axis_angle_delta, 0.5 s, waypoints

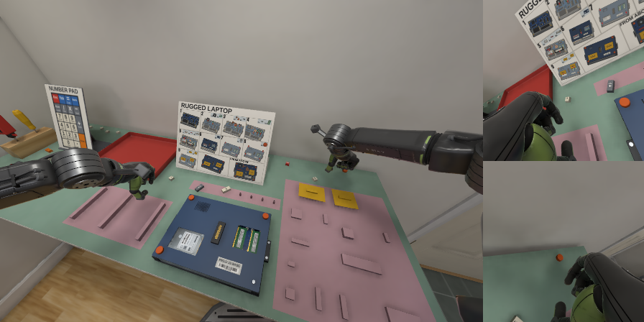R 575 -383 848, -3 0 -100, 43 -90 -1, 16, tips 17 25 107, 17 69 108, 6 43 74, -10 40 65, -21 39 59. L 430 299 906, -1 1 -100, -100 -1 1, 15, tips 17 -25 107, 18 -68 108, 6 -44 74, -10 -40 66, -21 -39 60. Base. Head 0 42. Camera 106 0 1322, 74 0 -67, 0 -100 0

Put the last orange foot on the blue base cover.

right position: 5.6 -8.3 -2.6; rotation: 0.08 -0.19 -0.98 2.2; gripper: 1.6; thumb: 0.0 0.0 0.0; index: 0.0 0.0 0.0; middle: 0.0 0.0 0.0; ring: 0.0 0.0 0.0; little: 0.0 0.0 0.0
left position: 0.0 0.0 0.0; rotation: -0.94 0.33 0.01 0.1; gripper: 1.6; thumb: 0.0 -0.1 0.0; index: 0.0 0.0 0.0; middle: 0.0 0.0 0.0; ring: 0.0 0.0 -0.1; little: 0.0 0.0 0.0
base: 0.0 0.0 0.0
